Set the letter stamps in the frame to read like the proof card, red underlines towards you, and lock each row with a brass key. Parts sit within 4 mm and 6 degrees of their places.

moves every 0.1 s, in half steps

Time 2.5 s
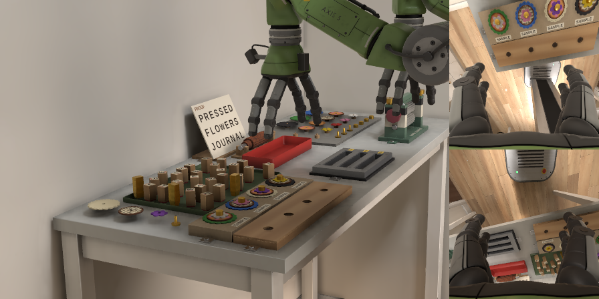C514 R590576636500600500433500426126t518426647i518574647m482574647r482426647e660542621 L524577593500600500567500574126t518574647i518426647m482426647r482574647e584540552

R502500498 L502500500
B501501496
B505502485
L500498498 B509504471
R498500502 B514506456
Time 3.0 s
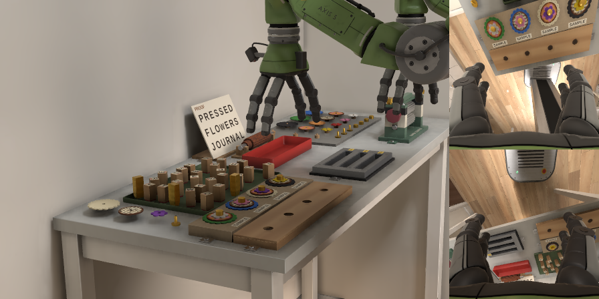C514 R591576638500600500430500428126t518426647i518574647m482574647r482426647e660542620 L524576598500600500570500572126t518574647i518426647m482426647r482574647e581540555

B518508444
B521509435
B523509429
B524509426
B524509426
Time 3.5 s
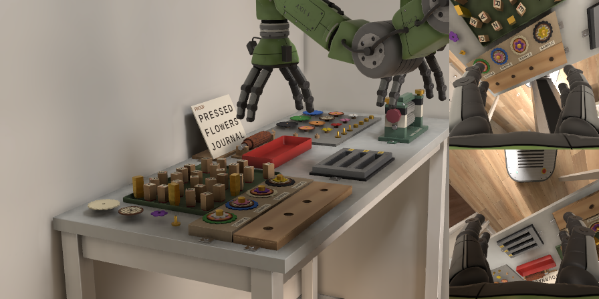C514 R597576653500600500414500449126t518426647i518574647m482574647r482426647e660542618 L522577632500600500586500551126t518574647i518426647m482426647r482574647e568540573

B522509428
B520508435
B518507444
B514506457
B509504470
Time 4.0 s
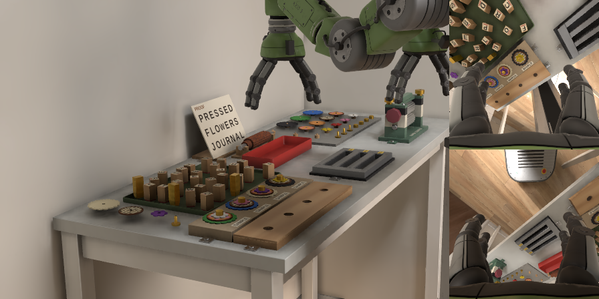C514 R606577664500600500405500468126t518426647i518574647m482574647r482426647e660542616 L527577659500600500595500532126t518574647i518426647m482426647r482574647e560540593

B504502485
hold
hold
hold
hold
